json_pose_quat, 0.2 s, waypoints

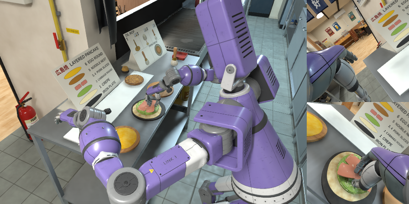R 517 -130 55, 0 0 -100, 94 33 0, 18, tips 15 31 124, 21 63 125, 4 63 125, -12 64 122. L 602 336 190, 34 0 -94, -94 0 -34, 96, tips 15 12 123, 21 -106 124, 4 -106 125, -13 -107 122. Base. Camera -31 699 824, 44 -67 -60, -83 -56 2
{"right": {"position": [0.517, -0.130, 0.055], "rotation": [0.000, 0.580, 0.815, -0.002], "gripper": 0.018, "thumb": [0.015, 0.031, 0.124], "index": [0.021, 0.063, 0.125], "middle": [0.004, 0.063, 0.125], "ring": [-0.012, 0.064, 0.122]}, "left": {"position": [0.602, 0.336, 0.190], "rotation": [0.121, -0.695, 0.698, -0.122], "gripper": 0.096, "thumb": [0.015, 0.012, 0.123], "index": [0.021, -0.106, 0.124], "middle": [0.004, -0.106, 0.125], "ring": [-0.013, -0.107, 0.122]}, "base": [0.000, 0.000, 0.000]}

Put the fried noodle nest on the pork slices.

{"right": {"position": [0.513, -0.131, 0.057], "gripper": 0.025, "thumb": [0.015, 0.028, 0.124], "index": [0.021, 0.066, 0.125], "middle": [0.004, 0.066, 0.125], "ring": [-0.012, 0.067, 0.122]}}
